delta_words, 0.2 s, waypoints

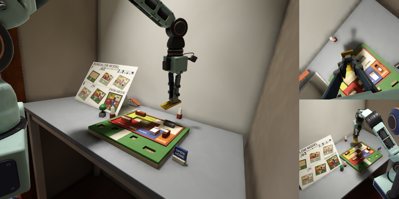R 124 131 617, 13 98 17, 42 10 -90, 19. Base. Camera 283, 2 24 97, 100 -10 0

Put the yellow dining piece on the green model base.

R left 11 tipnear 2 ccw 9 tipright 3 close 19 B500500500
